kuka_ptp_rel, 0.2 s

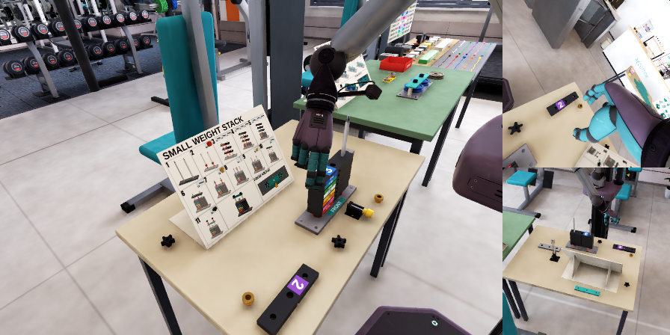R joints 19 53 56 110 -4 37 -102, 364 260 272, 6 9 -99, -59 81 4, 61, tips 15 9 125, 24 85 125, 7 85 125, -10 40 66, -22 40 59. Torso joints 833. Base. Camera 46 680 640, 66 -51 -56, -64 -77 -5

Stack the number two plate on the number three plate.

PTP_REL {A1 -8.43, A2 6.94, A3 -3.27, A4 -6.57, A5 -4.26, A6 4.63, A7 -5.99}
GRIP(61.7)
